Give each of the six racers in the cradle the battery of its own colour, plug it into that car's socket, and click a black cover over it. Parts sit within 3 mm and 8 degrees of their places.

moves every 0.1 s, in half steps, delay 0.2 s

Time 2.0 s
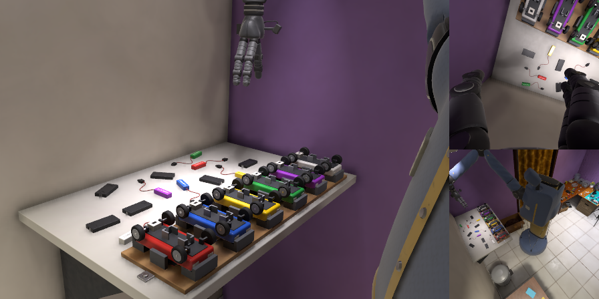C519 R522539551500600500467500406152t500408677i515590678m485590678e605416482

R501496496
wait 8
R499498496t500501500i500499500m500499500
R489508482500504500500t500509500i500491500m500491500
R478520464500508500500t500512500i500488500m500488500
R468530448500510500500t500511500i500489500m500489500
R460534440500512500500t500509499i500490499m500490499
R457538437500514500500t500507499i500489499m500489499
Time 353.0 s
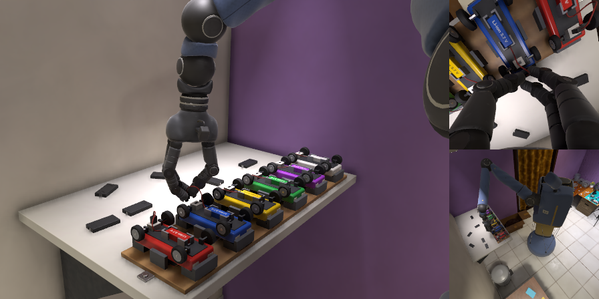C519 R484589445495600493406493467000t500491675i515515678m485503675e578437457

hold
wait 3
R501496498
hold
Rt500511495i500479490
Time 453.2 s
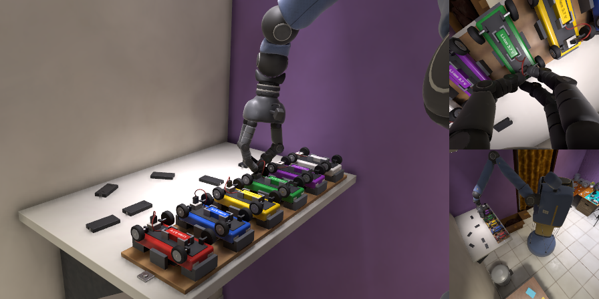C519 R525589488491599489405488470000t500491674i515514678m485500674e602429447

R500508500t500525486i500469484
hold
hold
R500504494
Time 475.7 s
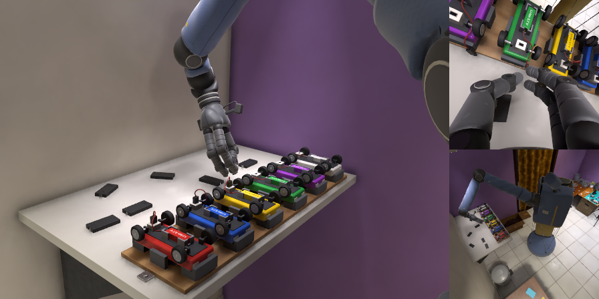C519 R506594490531587462460476412017t500479676i515520677m485518677e542438453

R479498487527516514500
R480498490526516516500
R480498490526516516500
R481498488524516516500
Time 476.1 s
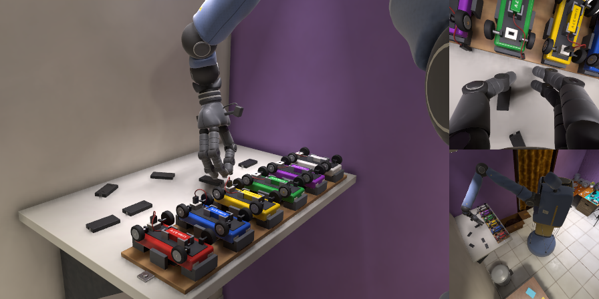C519 R501594488518596477452489413030t500473677i515525678m485525678e558435454

R483500488524516516500
R483500488520514517500
R486498492517512513500
R494498494510508509500
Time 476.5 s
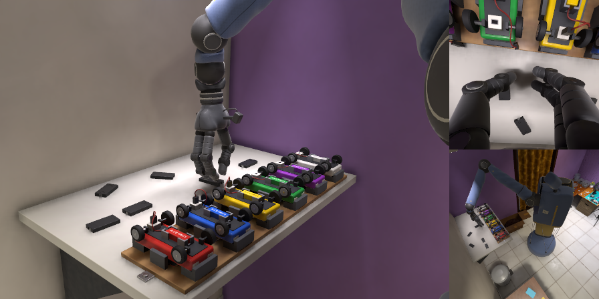C519 R497595487505600494442498418030t500473677i515525678m485525678e569433454

hold
hold
R501496498
hold
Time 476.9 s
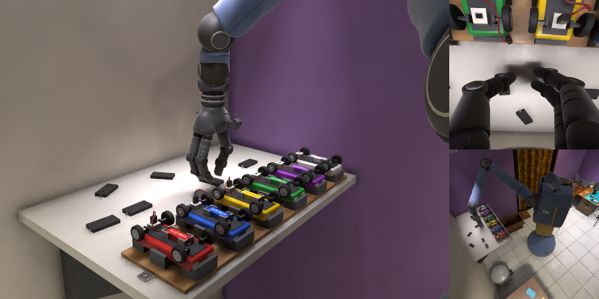C519 R495595486500600500439500421030t500473677i515525678m485525678e572433454

R510498501e497504503
R530506505499500504500e510504503
R546512508496500505500e526508504
R555514511494500505500
R554514508494500505500
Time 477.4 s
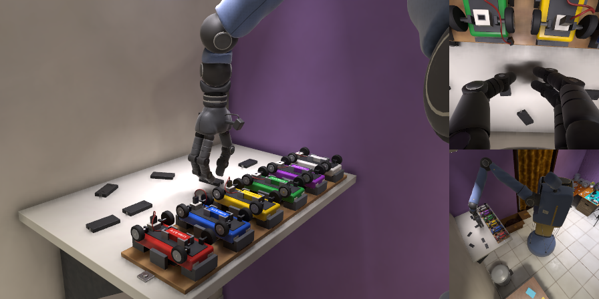C519 R498596487499600499439498421030t500473677i515526678m485525678e575433453

R546516499495500503500
R536516492498500501500
R526514489
R518508489
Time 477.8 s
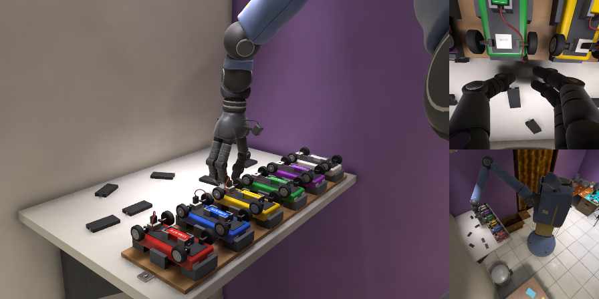C519 R508600488496600495439493421030t500473677i515526678m485525678e581433454

R511502493500500500500
R503498497
hold
hold
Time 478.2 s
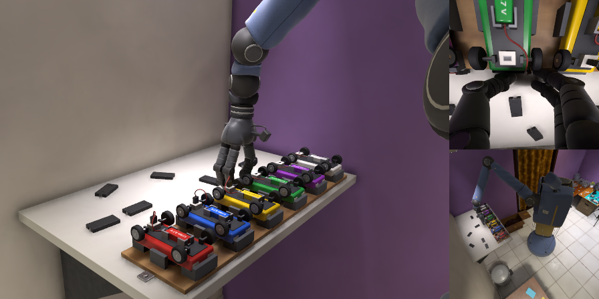C519 R511603486496600495439493421030t500473677i515526678m485525678e583434454

R504498501
R508500502
R507498504
R505498504
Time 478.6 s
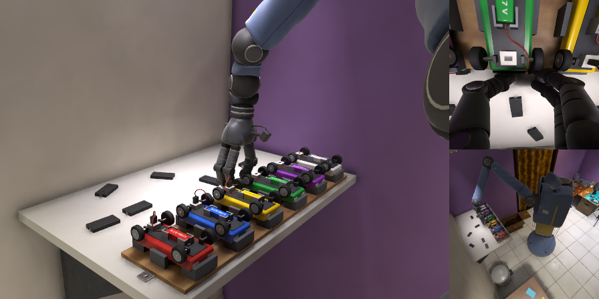C519 R512603487496600495439493421030t500473677i515526678m485525678e583434454

R501496504
R496496505
R494496506
R493498508
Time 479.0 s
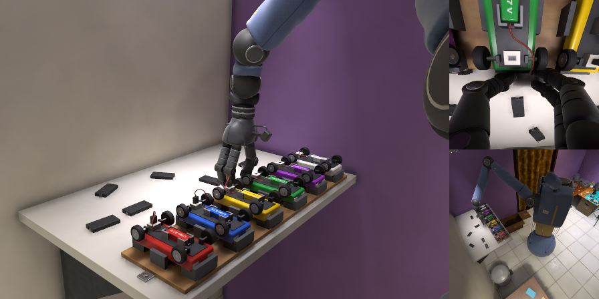C519 R512603488496600495439493421030t500473677i515526678m485525678e582434454

R495498509
R498498508i500499500
R503498505
R503498503
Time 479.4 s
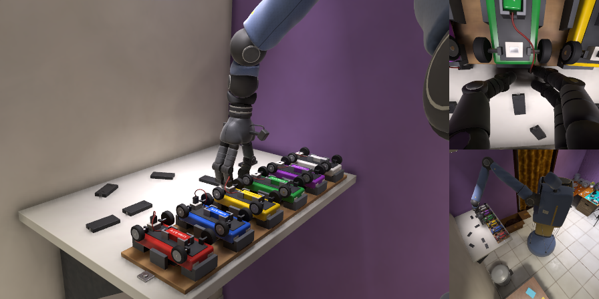C519 R510603490496600494439493421030t500473677i515526678m485525678e581435455

R504496501
hold
Ri500498500
Ri500497499
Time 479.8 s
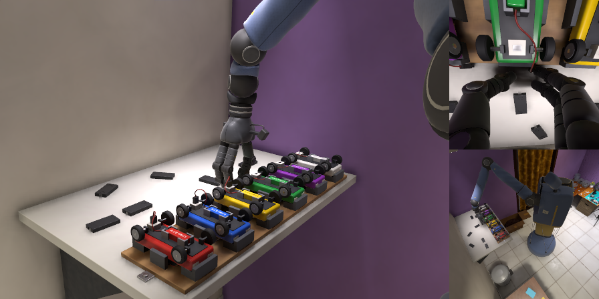C519 R510603491496600495439493421031t500473677i515527678m485525678e581435455

Rt500504500i500498499m500496500
R499496498t500505498i500495498m500497499
R495494496t500511496i500490497m500492497
R497492491t500516494i500486496m500489496
R502490486499500502500t500515494i500487496m500489496
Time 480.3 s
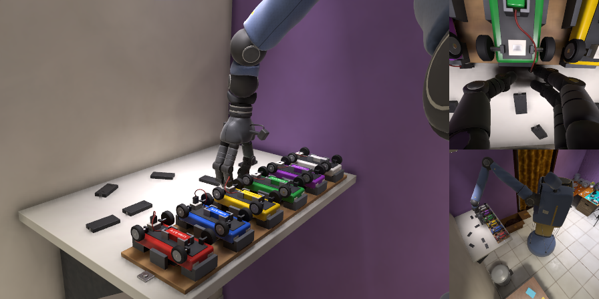C519 R510603491496600495439493421022t500478675i515524677m485522677e581435455

R510490486491500508500t500511496i500488496m500490497
R518494489483500514500t500488505i500503502m500507503
R516496495486500510500m500510505
R511496499i500503502m500510504
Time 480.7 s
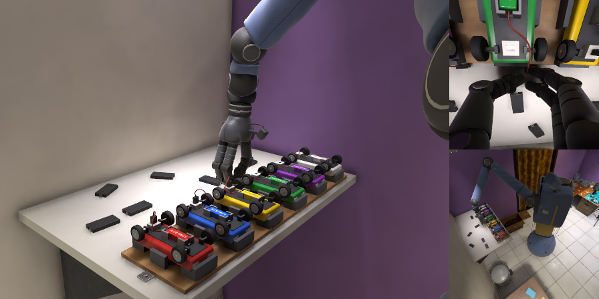C519 R510602488491599489439486422002t500491671i515520677m485511674e586435455

hold
hold
Ri500498500
hold
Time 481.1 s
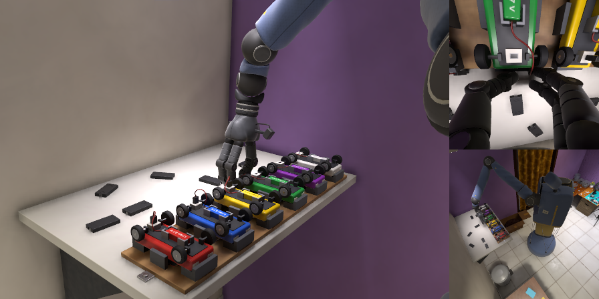C519 R511602488489598486439483422023t500477676i515524679m485521678e588436455

R500500494503498497500i500497499
R498502487508498494500i500496499
R500502487511500493500
R504500493511500491500i500499499
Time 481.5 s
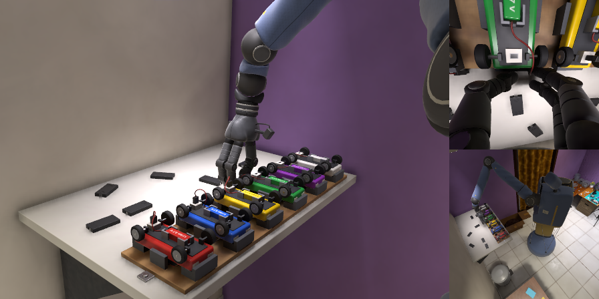C519 R511602487491599488440485422022t500477676i515523679m485521678e586435454

R502498501508500494500
R496498505i500501500
R494498506
R494498506
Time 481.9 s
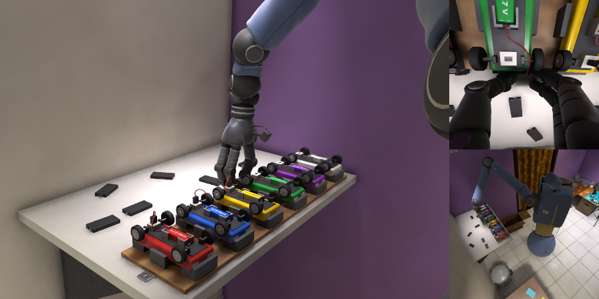C519 R511603487496600494439493421022t500477676i515522678m485521678e583434454

R495498509
R497498510
R499498510
R501496511
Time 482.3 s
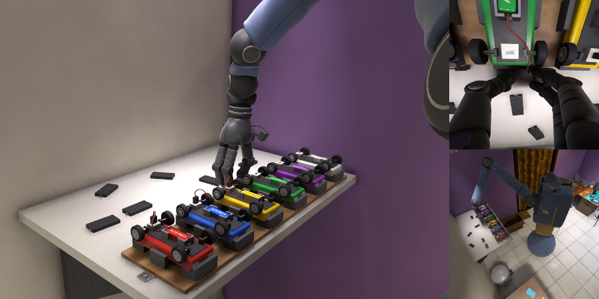C519 R510603489496600494439493421022t500477676i515522678m485521678e582435455

R503496511
R505498512
R507498511
R508498509
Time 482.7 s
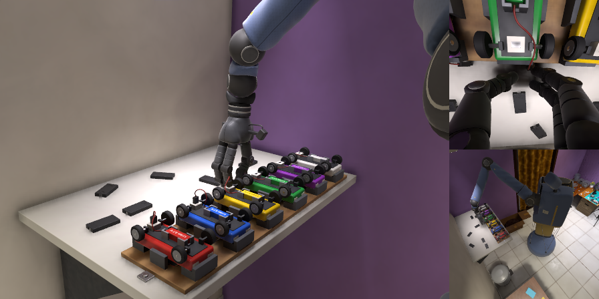C519 R510603492495600494439493421022t500477676i515522678m485521678e581436455

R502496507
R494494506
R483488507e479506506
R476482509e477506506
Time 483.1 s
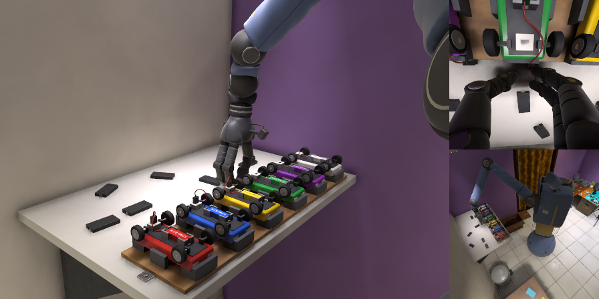C519 R510603494495600494439492421022t500477676i515522678m485521678e581437456

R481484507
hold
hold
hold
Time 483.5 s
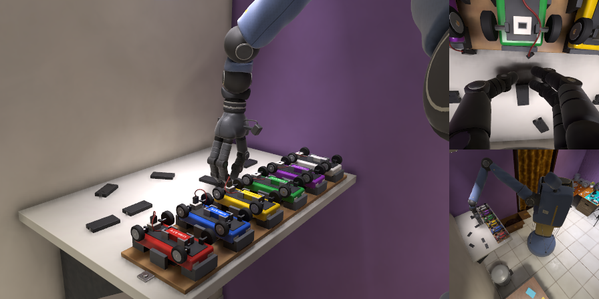C519 R506601496496600494439493421022t500477676i515522678m485521678e579436456

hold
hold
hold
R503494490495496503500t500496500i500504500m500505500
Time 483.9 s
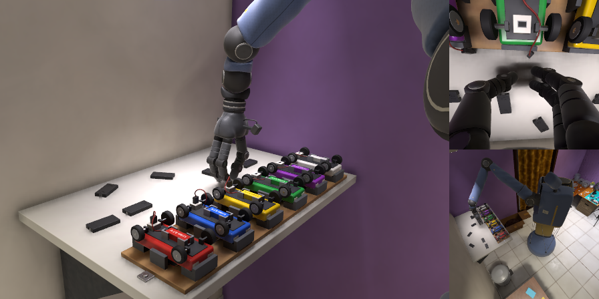C519 R506601496495600494439493421022t500477676i515522678m485521678e579436456

R507492483490492505500
R508490480486488506500m500504500
R512492474483488507500t500498500
R514500473485488508500
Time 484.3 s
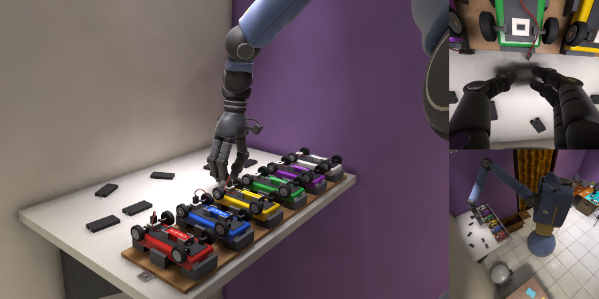C519 R507600493493599488443486419029t500474676i515525678m485526678e581436455

R518508474488490507500
R518512481493494504500
R517514486
R509508492
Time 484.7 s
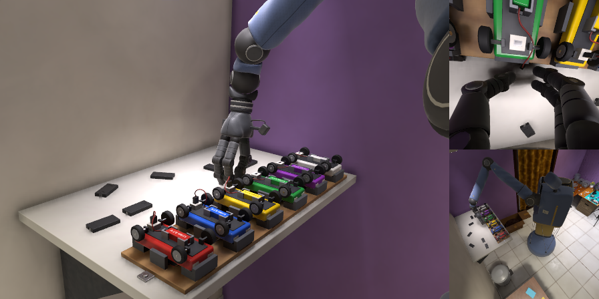C519 R509601488490597479450476417031t500473676i515526678m485526678e585437456

hold
hold
hold
hold
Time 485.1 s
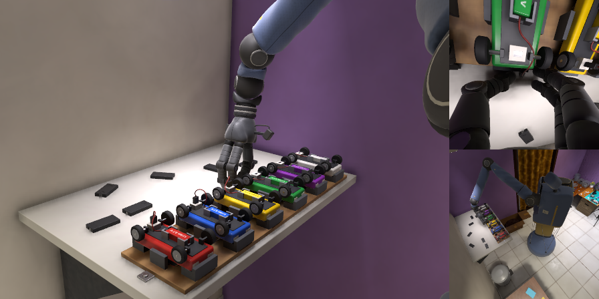C519 R511603487490597478450476417031t500473676i515526678m485526678e585438456

hold
hold
hold
hold
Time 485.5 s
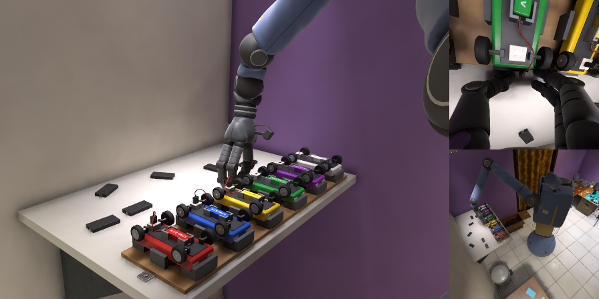C519 R511603487490597478450476417031t500473676i515526678m485526678e585438456

hold
hold
hold
R504498499506510502500t500503500i500496500m500497500
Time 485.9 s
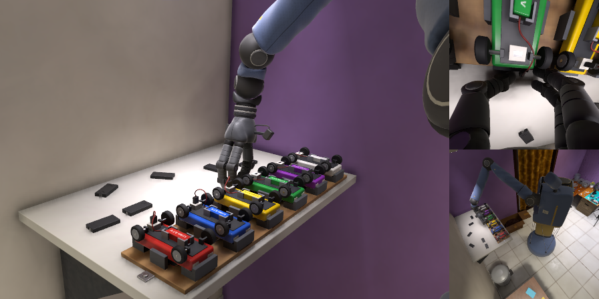C519 R511603487490597478450476417031t500473676i515526678m485526678e585438456

R504498499510520503500t500504500i500494500m500495500
R504496499507528498500t500504500
R502496501504530493500t500504500i500494500m500495500
R500498500502528492500t500504500i500494500m500495500
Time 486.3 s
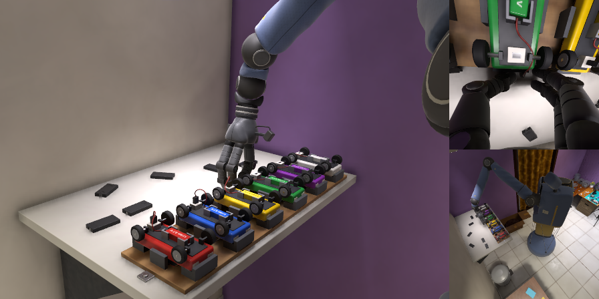C519 R511604488487598483443479421025t500475676i515522678m485523678e589438456

R502498499502524492500t500504500i500494500m500495500
R502498499502518494500t500504500i500494499m500495500
R503498497501512496500t500504500i500494499m500495500
Rt500504500i500495500m500495500
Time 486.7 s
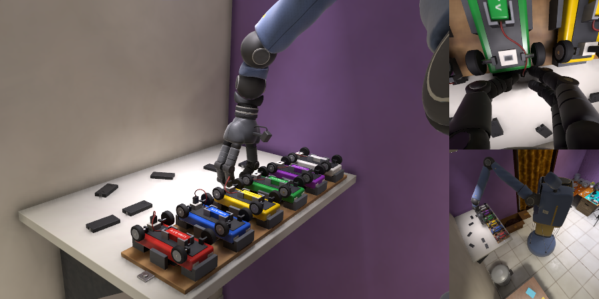C519 R511604488490599487426484434013t500480676i515515678m485517678e589438456

R504496495500502500500t500504500i500496500m500495500
Rt500504500i500501500m500495500
R503494497t500504500i500501500m500495500
R502488499t500504500m500495500
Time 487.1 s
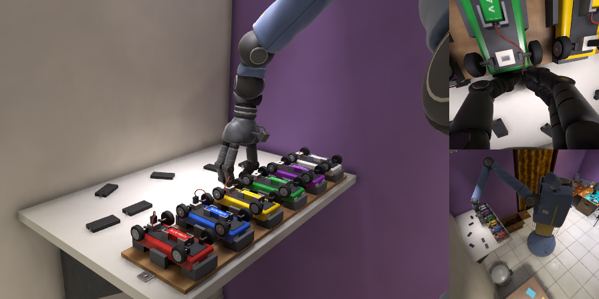C519 R511603488491599488425485436004t500484676i515511678m485511678e589438456

R502484499t500504500
Rt500505500
R501494498t500503499i500496499m500498499
Rt500508496i500490496m500493497
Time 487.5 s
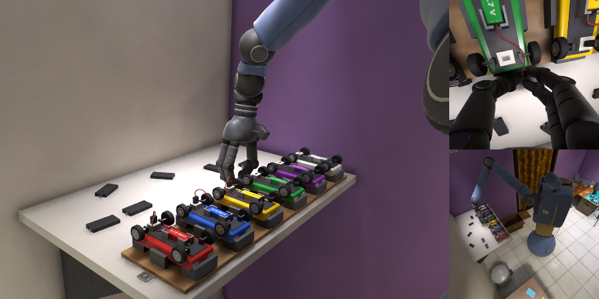C519 R511601488490599488424485436000t500489677i515513679m485507678e590437455

Rt500514492i500484493m500488494
R501494498t500516492i500484493m500488494
R500478500500496500500i500484493m500489495
R500460500502490501500
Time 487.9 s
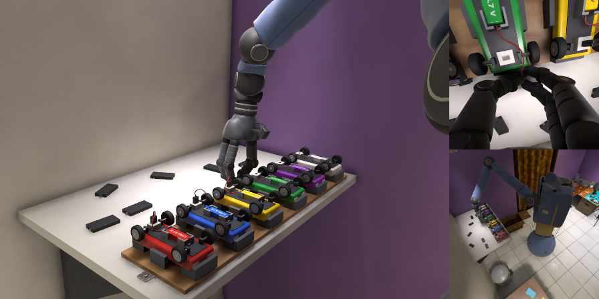C519 R511601488490599488424485436000t500491675i515511678m485502676e590437455

R502452499502482501500
R505454497502474501500
R507464496502466501500
R510474495502460499500e469474486
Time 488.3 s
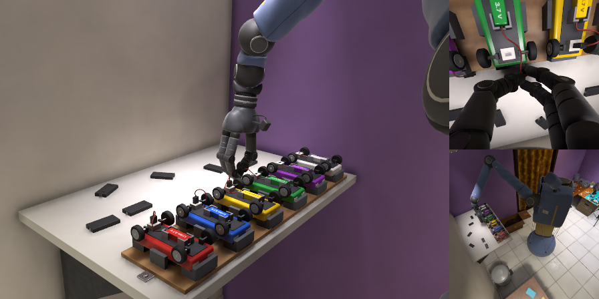C519 R511593488492599488433485427000t500491675i515511678m485501676e589431451

R512478495502460499500e462476486
R512478495501460498500
R511478493501460498500
R512482493501462498500
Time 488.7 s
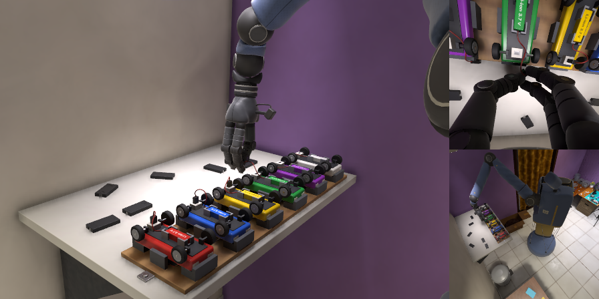C519 R513589488496599488454487412000t500491675i515511678m485501676e583424447

R512486493501466498500
R514492494501468498500
R514496494503472497500
R514498494503474497500
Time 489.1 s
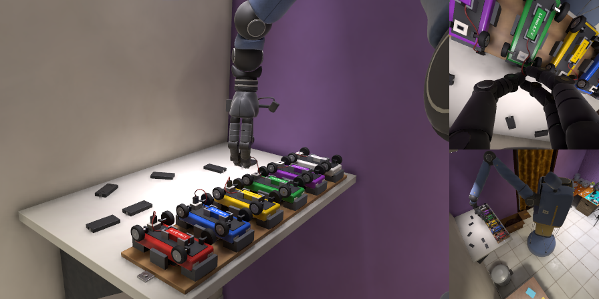C519 R515586487500599488479488403000t500491675i515511678m485501676e578420443

R514498494501474496500
R514498494501476496500
R514498494501476496500
R512500493501474496500
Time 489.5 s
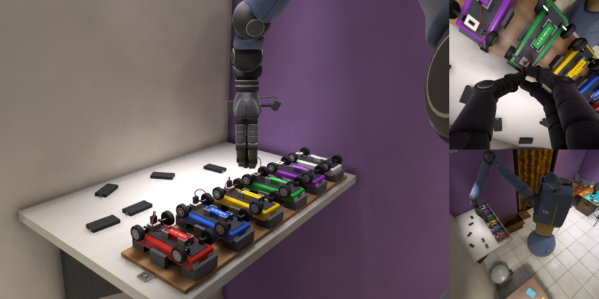C519 R518586486505599490498490401000t500491675i515511678m485501676e573417441

R512500493499476496500
R512498495499480496500
R507498496501488498500
Rt500516492i500485494
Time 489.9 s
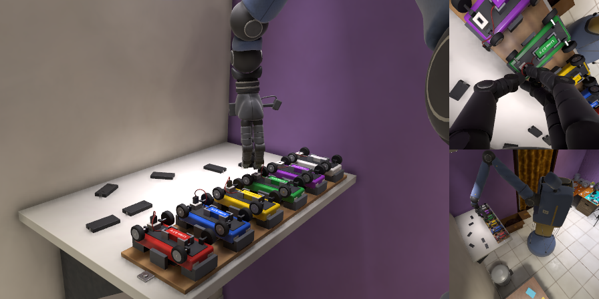C519 R521587485511599491517489402000t500491675i515511678m485501676e567415439

hold
hold
R504500499t500524486i500478489m500484491
R504506499t500529482i500474487m500480488
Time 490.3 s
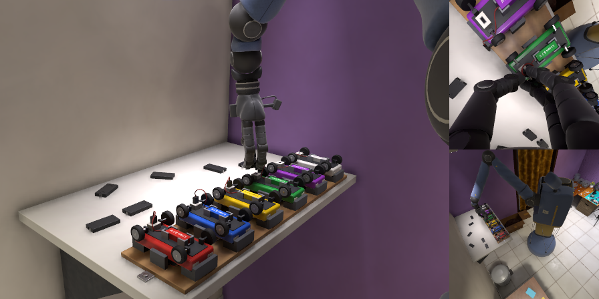C519 R522587485511599492519490402000t500491675i515511678m485501676e567415439

R504506499i500473486m500479488
R502504499500498500500
R502502499
R501502498
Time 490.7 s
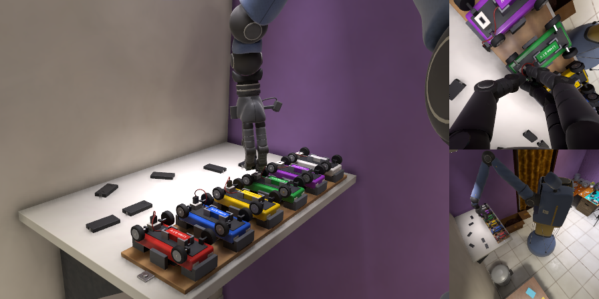C519 R522589485511599492520490403000t500493675i515511678m485500675e567416440

hold
hold
hold
R502498494
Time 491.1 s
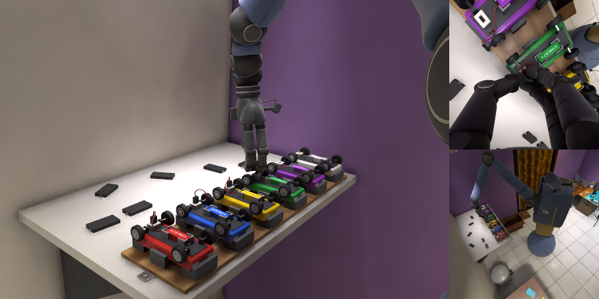C519 R522589485511599492520490403000t500493675i515511678m485500675e566416440

R500498494
R500498494
R501500496
R502502499
hold
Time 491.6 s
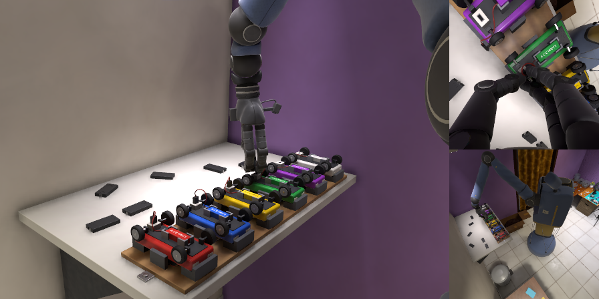C519 R522590484511599492520490403000t500493674i515511678m485500675e566416440

hold
R502500499
hold
hold
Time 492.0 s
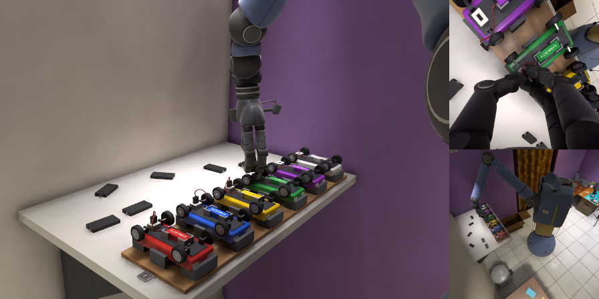C519 R522590484511599492520490403000t500493674i515511678m485500675e566417440

R502500499
R504500501
R504502501
R504502501
